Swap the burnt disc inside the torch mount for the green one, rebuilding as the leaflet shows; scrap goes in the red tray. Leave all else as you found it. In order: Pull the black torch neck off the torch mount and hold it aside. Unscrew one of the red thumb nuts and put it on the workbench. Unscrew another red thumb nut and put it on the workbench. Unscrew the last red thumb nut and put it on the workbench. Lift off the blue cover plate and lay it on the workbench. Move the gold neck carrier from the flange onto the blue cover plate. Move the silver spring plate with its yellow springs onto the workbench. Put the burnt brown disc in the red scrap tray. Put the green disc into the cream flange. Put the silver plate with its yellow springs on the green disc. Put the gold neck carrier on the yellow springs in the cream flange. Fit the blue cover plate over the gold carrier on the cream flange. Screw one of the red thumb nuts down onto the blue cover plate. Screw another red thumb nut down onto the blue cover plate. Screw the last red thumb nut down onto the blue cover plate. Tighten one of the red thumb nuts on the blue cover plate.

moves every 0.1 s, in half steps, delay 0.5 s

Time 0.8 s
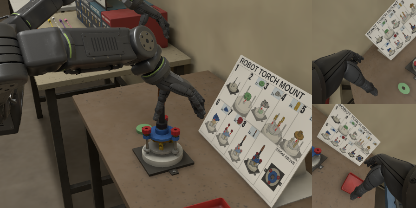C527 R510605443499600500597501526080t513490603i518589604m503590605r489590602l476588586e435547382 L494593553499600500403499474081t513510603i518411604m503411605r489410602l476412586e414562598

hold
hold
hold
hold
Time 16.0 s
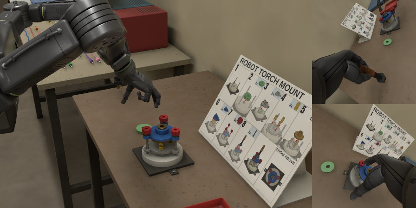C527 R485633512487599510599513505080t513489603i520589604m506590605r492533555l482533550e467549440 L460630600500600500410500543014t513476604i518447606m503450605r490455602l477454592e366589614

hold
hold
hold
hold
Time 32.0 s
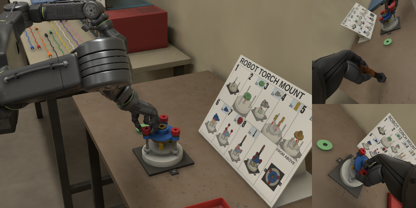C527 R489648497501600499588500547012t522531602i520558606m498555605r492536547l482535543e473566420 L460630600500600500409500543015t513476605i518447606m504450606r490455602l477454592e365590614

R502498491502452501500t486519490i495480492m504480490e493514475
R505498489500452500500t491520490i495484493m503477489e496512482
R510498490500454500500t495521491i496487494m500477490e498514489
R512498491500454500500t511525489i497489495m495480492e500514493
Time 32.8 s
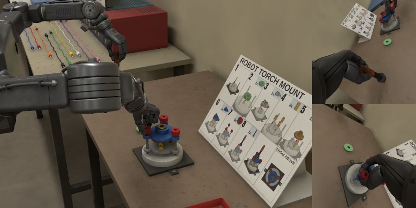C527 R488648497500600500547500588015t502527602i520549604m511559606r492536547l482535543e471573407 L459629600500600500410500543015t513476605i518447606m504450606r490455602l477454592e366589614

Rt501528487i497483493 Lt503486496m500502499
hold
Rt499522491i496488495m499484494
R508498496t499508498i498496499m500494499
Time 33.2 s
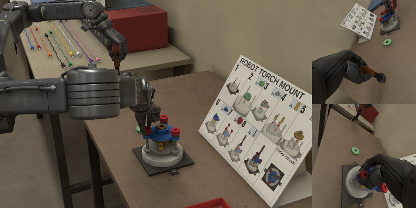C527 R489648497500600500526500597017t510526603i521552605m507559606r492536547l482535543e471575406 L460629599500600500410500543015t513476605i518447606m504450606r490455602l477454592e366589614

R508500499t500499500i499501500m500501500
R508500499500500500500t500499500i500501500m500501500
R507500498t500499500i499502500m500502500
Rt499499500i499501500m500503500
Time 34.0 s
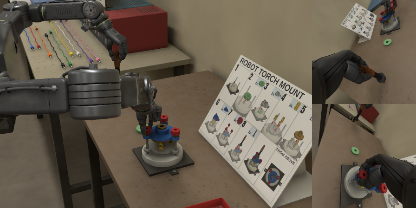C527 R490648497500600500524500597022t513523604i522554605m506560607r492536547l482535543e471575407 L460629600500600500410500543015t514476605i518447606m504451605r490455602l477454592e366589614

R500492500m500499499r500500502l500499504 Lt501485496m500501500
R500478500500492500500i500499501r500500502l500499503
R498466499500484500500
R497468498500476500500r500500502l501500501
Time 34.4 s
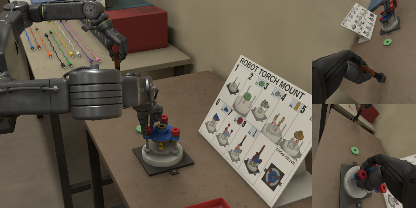C527 R490648497500600500524500597038t512515604i521564605m506567606r492534549l481535544e471575407 L460630600500600500410500543015t514476605i518447606m504451605r490455602l477454592e366589614

R497482498500476500500t500500501r500500502l501500501
R497494498500482500500
Rl500500501
R498500499r500500501
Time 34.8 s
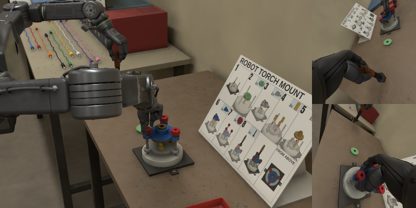C527 R491645497500600500522500598043t512512604i520567605m506567605r492534553l482533549e471574407 L460630600500600500410500543015t513476605i518447606m503451605r490455602l477454592e366589614

hold
hold
R492512504
R489526512
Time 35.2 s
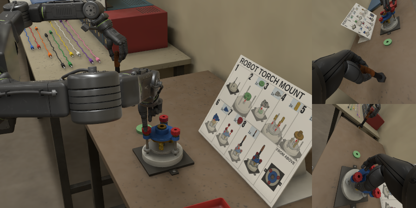C527 R490642497500600500509500600043t512511605i520567606m506567605r492534555l482533550e471575406 L460630600500600500410500543015t513476605i518447606m503451606r490455602l477454592e366589614

R497526515e511504525
R508518516
R521506513
R525502511t500503499
R524500515
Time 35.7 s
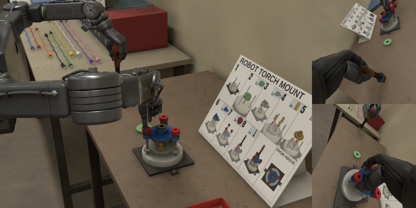C527 R490643497500600500509500600043t512511605i520567606m506567605r492534555l482533550e471576406 L460630600500600500410500543015t513476605i518447606m503451606r490455602l477454592e366589614

R518498523t499507499
R505498526t500508500
R494498528t501508500
R481498523t503507500
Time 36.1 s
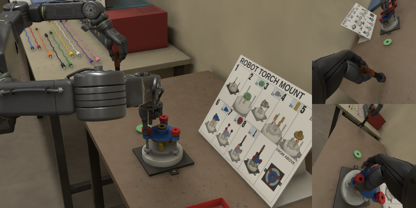C527 R491647500500600500509500600046t513508605i520567606m506567605r492534555l482533550e473577410 L460629600500600500410500543015t513476605i518447606m503451606r490455602l477454592e366589614

R474498515t503503500
R468498504
R465498494t505498501e497486498
R469500482t505495501e494486488
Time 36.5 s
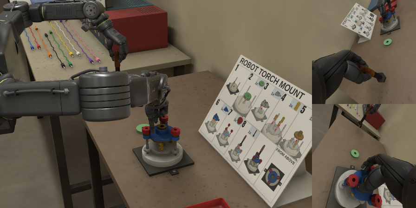C527 R495647504500600500509500600045t510510604i520567606m506567605r492534555l482533550e474578413 L460630599500600500410500543015t513476605i518447606m503451606r490455602l477454592e366589614

R477500473t505492501e493492482
R489500467t503491501e492498474
R503500465t500490501
R517500470t497491500
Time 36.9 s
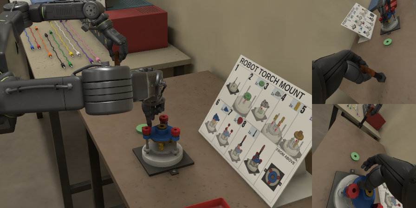C527 R492647508500600500508500600036t510519604i520567606m506567605r492534555l482533550e475577416 L460630600500600500410500543015t513476605i518447606m503451606r490455602l477454592e366589614

R524500478t495493500
R530498490t493495500
R530498500t492499500
R526500512t494502500 Lt501486496m501501499
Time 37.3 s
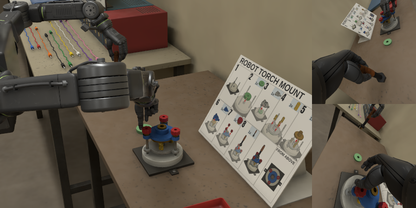C527 R487647505500600500509500600037t518517604i520567606m506567605r492534555l482533550e474575413 L460630600500600500410500543015t513476605i518447606m503451606r490455602l477454592e366589614

R517498520t496504500
R504498525t499505500
R494498525t501505500
R482498521t503505500
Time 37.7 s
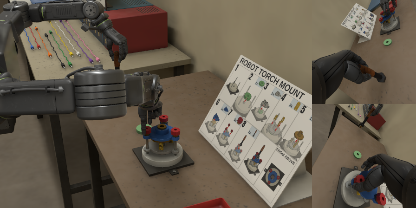C527 R491647501500600500509500600048t516506605i520567606m506567605r492534555l482533550e473577410 L460629599500600500410500543015t513476605i518447606m503451606r490455602l477454592e366589614

R474498515e501482518
R468498506t506504500e498480509
R464500496t509503500
R466500485t511499501
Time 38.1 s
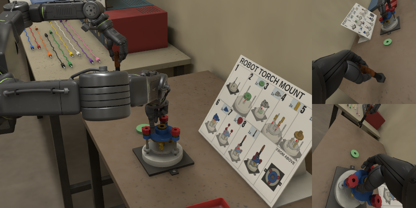C527 R495647504500600500509500600046t509508605i520567606m506567605r492534555l482533550e474578413 L460630600500600500410500543015t513476605i518447606m504450605r490455602l477454592e366589614

R473500473t510495501
R489502465t507492501
R503502465t502492501
R516502472t499493500
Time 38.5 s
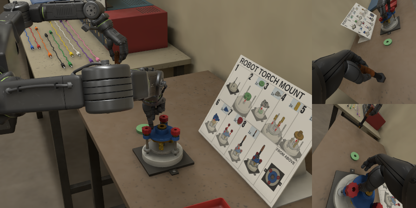C527 R492647507500600500508500600040t505515604i520567606m506567605r492534555l482533550e475576417 L460630600500600500410500543015t513476605i518447606m504450605r490455602l477454592e366590614

R523500479t496494500
R527498490t494497500
R530498500t492499500
R526498512t491502500
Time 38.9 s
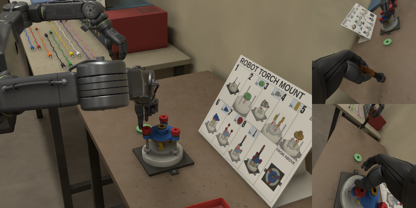C527 R487647505500600500509500600038t518516604i520567606m506567605r492534555l482533550e474574414 L460629600500600500410500543015t513476605i518447606m504450605r490455602l477454592e366589614

R519498521t492505500 Lt503485496
R507498528t495507500
R494498528t499507500
R482498521t501506500e505490524
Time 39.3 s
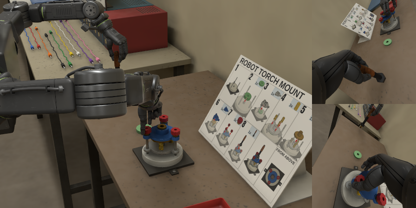C527 R491647501500600500509500600047t520507604i520567606m506567605r492534555l482533550e473576410 L460629600500600500410500543015t513476605i518447606m504450605r490455602l477454592e366589614

R474498515e503486520
R468500504t504502500e498482509
R465500494t507501500
R469500482t509498501
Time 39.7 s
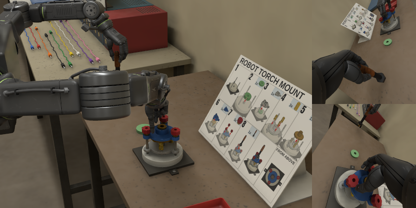C527 R495647504500600500509500600046t509508604i520567606m506567605r492534555l482533550e474578414 L460630600500600500410500543015t513476605i518447606m504450605r490455602l477454592e366589614

R476500472t509493501
R488500466t507490501
R502502464t504488501
R515502469t500488501
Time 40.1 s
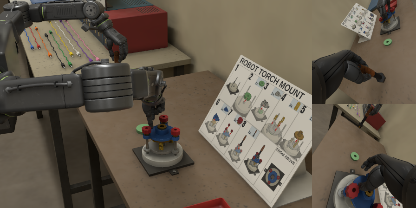C527 R492647508500600500509500600038t506516604i520567606m506567605r492534555l482533550e475575417 L460630600500600500410500543015t513476605i518447606m504450605r490455602l477454592e366589614

R525502476t497490501
R530500490t494494500
R529498501t493498500
R523498512t494501500
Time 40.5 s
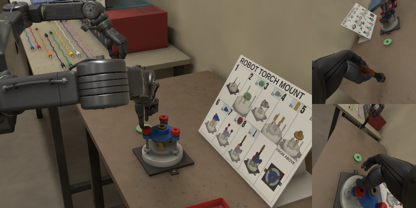C527 R487646505500600500509500600034t517520604i520567606m506567605r492534555l482533550e474574414 L460629600500600500410500543015t513476605i518447606m504450605r490455602l477454592e366590614

R516498519t496504500
R505498524t498505500
R497496528t500506500e507492530
R491490526t502506500
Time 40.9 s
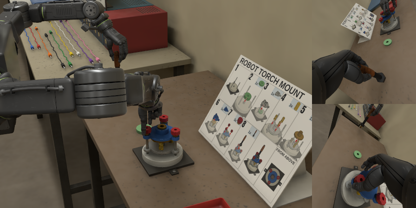C527 R491647501500600500509500600048t517506605i520567606m506567605r492534555l482533550e473576410 L460629599500600500410500543015t513476605i518447606m504450605r490455602l477454592e366590614

R489482525t503507500
R488476516t504505500
R488476503
R487484473t501500500
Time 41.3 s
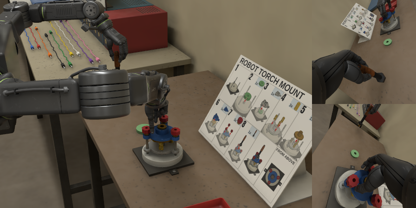C527 R495647504500600500509500600048t510506604i520567606m506567605r492534555l482533550e474577414 L460630600500600500410500543015t513476605i518447606m504450605r490455602l477454592e366590614

R487492446t500498500
R486496435
R485498439e482502450 Lt503485495m499500500
R490500460e488498469
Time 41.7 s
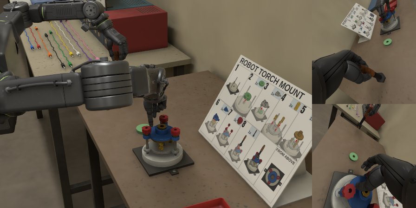C527 R494644509500600500509500600041t511513604i520567606m506567605r492534555l482533550e475575418 L460630600500600500410500543015t513476605i518447606m504450605r490455602l477454592e366590614

R494500481
hold
hold
hold
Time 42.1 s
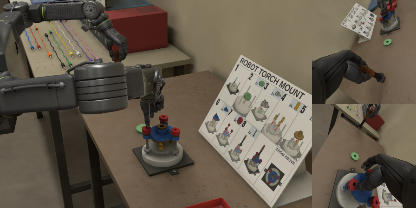C527 R492642502500600500509500600042t512512604i520567606m506567605r492534555l482533550e473574411 L460630600500600500410500543015t513476605i518447606m504450605r490455602l477454592e366590614

R492512504
R489524512
R497526515
R508518516
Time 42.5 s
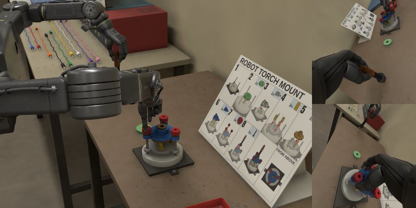C527 R490643497500600500509500600042t512512604i520567606m506567605r492534555l482533550e471574406 L460630600500600500410500543015t514476604i518447606m503450605r490455602l477454592e366589614

R519508511
R525502511 Lt501486496m501501500
R524500515t498505500
R519500521t498507500
